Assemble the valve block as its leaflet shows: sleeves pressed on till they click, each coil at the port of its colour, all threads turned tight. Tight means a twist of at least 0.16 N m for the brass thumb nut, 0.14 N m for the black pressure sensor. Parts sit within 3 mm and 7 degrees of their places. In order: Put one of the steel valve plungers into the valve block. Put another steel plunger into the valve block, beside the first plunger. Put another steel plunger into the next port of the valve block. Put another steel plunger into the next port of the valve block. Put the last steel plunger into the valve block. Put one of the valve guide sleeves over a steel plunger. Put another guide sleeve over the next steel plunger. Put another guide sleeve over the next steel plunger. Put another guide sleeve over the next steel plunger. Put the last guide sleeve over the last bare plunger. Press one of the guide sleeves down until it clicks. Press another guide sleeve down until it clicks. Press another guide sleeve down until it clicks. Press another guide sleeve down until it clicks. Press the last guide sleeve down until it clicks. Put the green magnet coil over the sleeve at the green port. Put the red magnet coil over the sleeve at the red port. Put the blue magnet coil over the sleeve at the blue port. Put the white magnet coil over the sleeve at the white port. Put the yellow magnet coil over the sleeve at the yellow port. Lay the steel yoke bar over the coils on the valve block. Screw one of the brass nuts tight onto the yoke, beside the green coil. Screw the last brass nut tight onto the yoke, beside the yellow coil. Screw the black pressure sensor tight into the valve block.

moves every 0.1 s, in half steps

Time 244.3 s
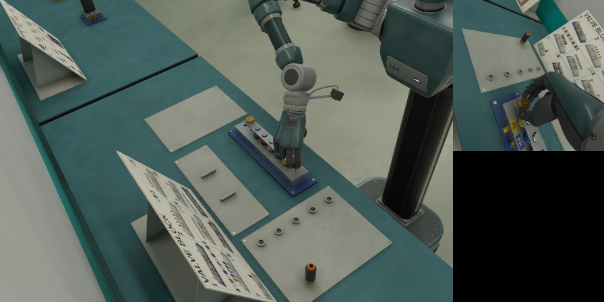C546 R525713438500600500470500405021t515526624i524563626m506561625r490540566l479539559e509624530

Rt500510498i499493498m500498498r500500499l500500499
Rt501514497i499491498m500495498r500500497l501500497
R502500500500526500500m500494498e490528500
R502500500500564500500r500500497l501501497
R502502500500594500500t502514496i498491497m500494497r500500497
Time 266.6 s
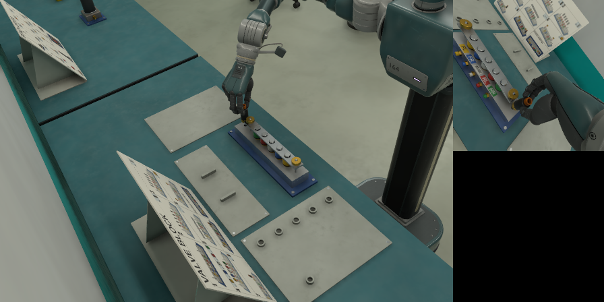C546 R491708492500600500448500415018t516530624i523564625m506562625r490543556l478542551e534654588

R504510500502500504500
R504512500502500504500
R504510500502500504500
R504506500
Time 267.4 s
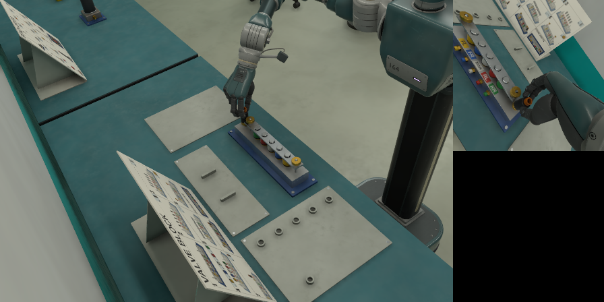C546 R491711492497600502448500415018t516530624i523564625m506562625r490543556l478542551e534655588

R504502500
R502502500
R502502498
R502502498
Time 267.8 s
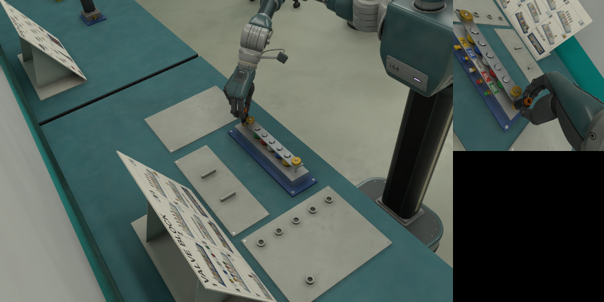C546 R491712492497600502448500415018t516530624i523564625m506562625r490543556l478542551e534655588

hold
R504500500
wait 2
R502502498498500496500
R500502496496506494500
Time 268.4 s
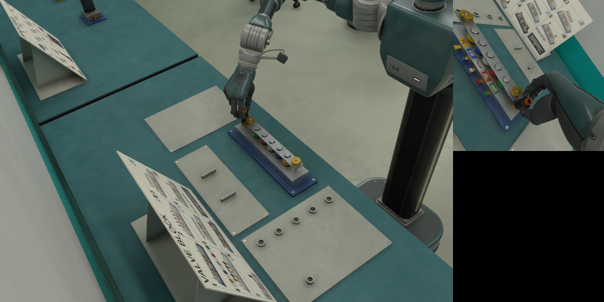C546 R491712492498600501448500415018t515530624i523564625m506562625r490543556l478542551e534655588

R502502496498534496500t500515495i499492498
R502502496500562498500t501518494m500492497
R502504498500582500500t502521493i499491497m500491496
R502504498500594500500e458504464
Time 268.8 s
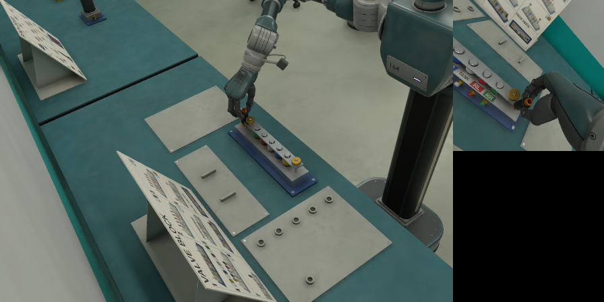C546 R491712492500600500420500440017t513530624i524562624m507562625r490543556l478542551e531655586

R502502498500602500500t504521493
R502502498502606500500
R502502498502590502500
R502498498502552502500
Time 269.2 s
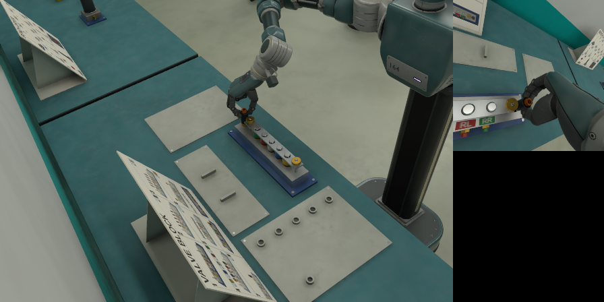C546 R491712491500600500400500505017t513530624i524562624m507562625r490543556l478542551e519657573

hold
R502496498500504500500t506521493i498492498
R502494498
hold
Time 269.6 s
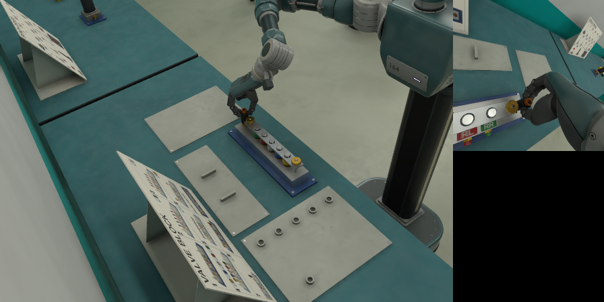C546 R491712492500600500401500514017t514530624i524563625m507562625r490543556l478542551e518657571

hold
R502498498t503513496i499495498m499494498
Rt500502500i500499500m500499500
Rt500499500i500501500m500501500
Rt500499500i500502500m500502500
R502494500t501499500i500502500m500502500
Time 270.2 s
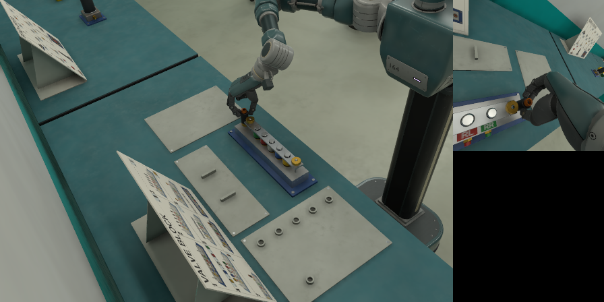C546 R491712491500600500401500514022t513528624i524564625m507564625r490543556l478542551e518657571

R500490500t501498500i500503500m500503500
R500486502t501497500
R502484502i500501500
R504486500m500502500
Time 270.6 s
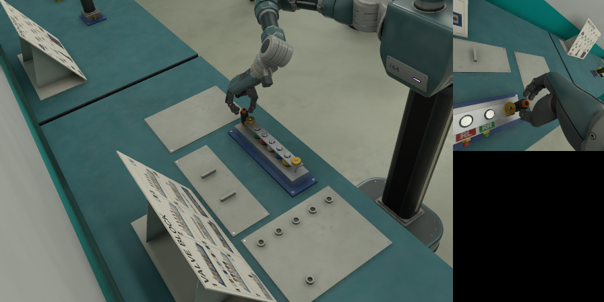C546 R491709492500600500401500514027t514525624i524567625m507567625r490543556l478542551e518657571

R504492498500492500500i500501500r500497503l500499501
R502496498500456500500r500498506l501498505
R502498498500416500500i500502500m500501500r500499505l500499504
R502498500500398500500r500500503l501499506
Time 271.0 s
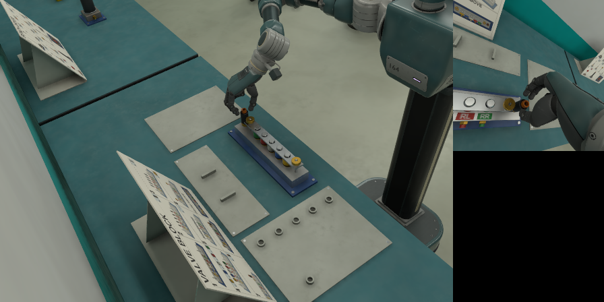C546 R491709491501600501403501474029t514525624i524568625m507568625r490541561l478540555e523656578

R502496498500396502500r500500502
R500496496498402502500r500500502l501499504
R502498496498410500500r500500502l500500502
R502498498496424500500r500500502
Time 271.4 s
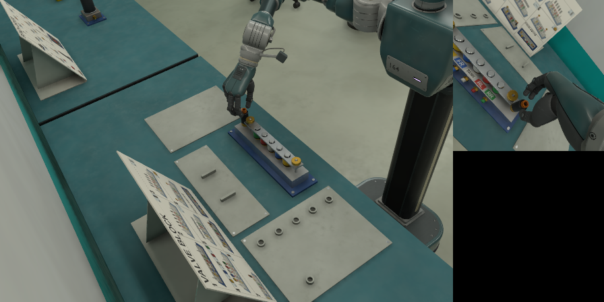C546 R491708491500600501441501420029t514525624i524569625m507569625r490540564l479539559e532655587

R500498498496454502500r500500502
hold
hold
R504498500500500500500
hold
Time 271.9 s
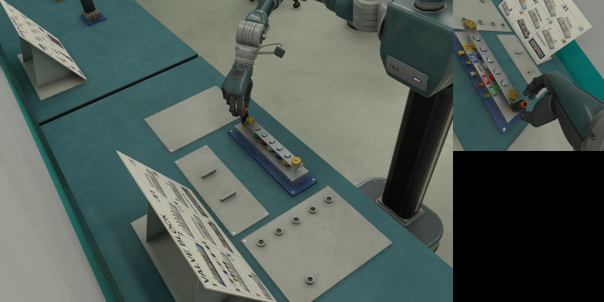C546 R491708491499600500452500412029t514524624i524569625m507569625r490540566l479539560e533654588

hold
Rt501504500i500498500m500497500
R502498500t501506500i500496500m500495500
hold
R502500500t500505500i500496500m500495500
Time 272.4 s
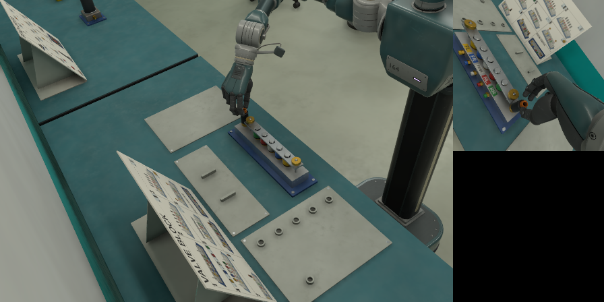C546 R491708491499600500452500412020t515529625i524565625m507564625r490540566l479539560e534654588

Rt500502500i500496500m500495500
Rt500499500m500495500
Ri500496500m500495500
Ri500496501m500495500
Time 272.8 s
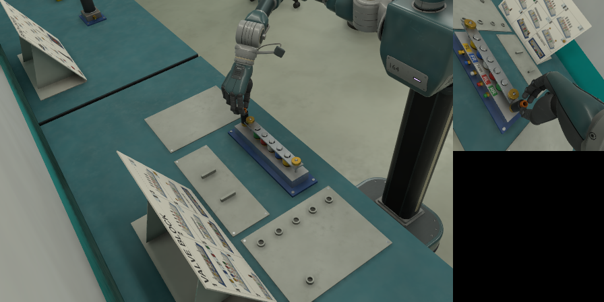C546 R491708491499600500452500412015t515529625i524560625m507557625r490540566l479539560e534654588

Ri500496500m500495500
R504500500i500495500m500495500
Ri500494500m500495500
Ri500495500m500499500
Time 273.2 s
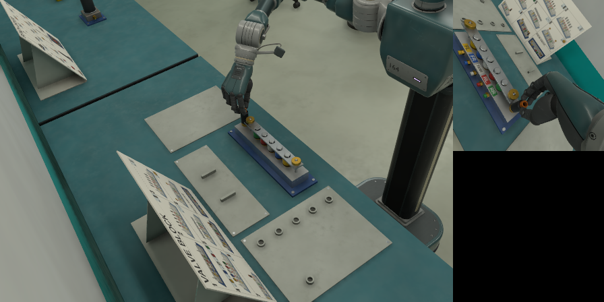C546 R490708491499600500452499412011t515528625i524555626m507553626r490540566l479539560e534654588

R504500500t500505499i499499499m499498499
R504500500502506500500t500510498i499498498m499496498r500500499l500500498
R504502502502532498500t501513497i499495498m499494497r500500497
R504502502500562498500t501508498i499495498m500495497l501500497
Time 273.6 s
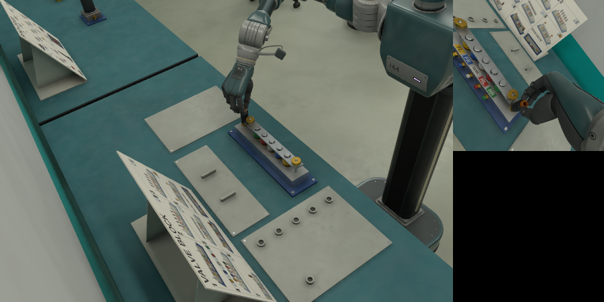C546 R491708491500600500439500421008t515531624i524556626m506553626r490540564l479539558e533654588

R504500500500582500500r500500497
R504500500500594500500t501508498r500500497l501501498e464502470
R504502500500602500500t502509497i499494498m499493497l500500498
R504500500502608500500t502510497r500500497l500500498
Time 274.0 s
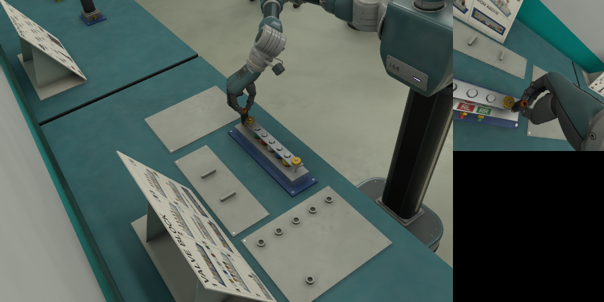C546 R491708492500600500403500477008t514532624i524555625m506553625r491540560l479540555e527655582

R504500500502610500500l500500498e427506411
R504500500502612500500r500501497l500501498
R506500500502612500500m500495498l500501498
R506502500502612498500e449486406
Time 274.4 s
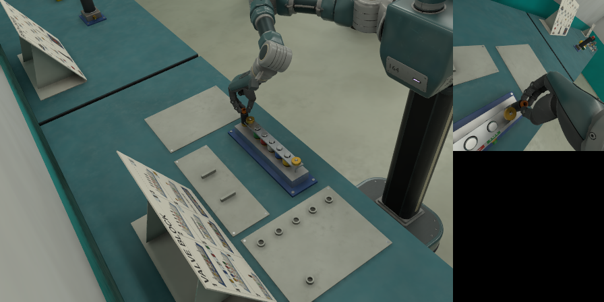C546 R491709492500600499415501553007t514532624i524555625m506552625r491541557l479541552e513657563

R506500498502612498500r499501499l500501499
R506500498502612498500
R506500498502614498500e479436428
R506500496502614498500i498494498r500501499l500501499e489430442
